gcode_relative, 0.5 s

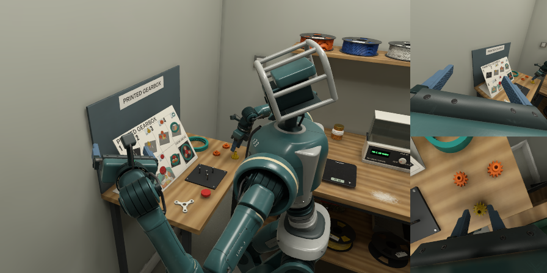R 310 -373 883, 28 -7 -96, -24 -97 0, 40. L 372 421 1272, 72 -69 -7, -68 -69 -24, 110. Base. Camera -56 929 1653, 34 -82 -47, -92 -39 3

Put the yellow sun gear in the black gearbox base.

T1 G91 G1 X0.4 Y-0.3 Z-24.4 A0.0 B0.0 C0.0 S30.1
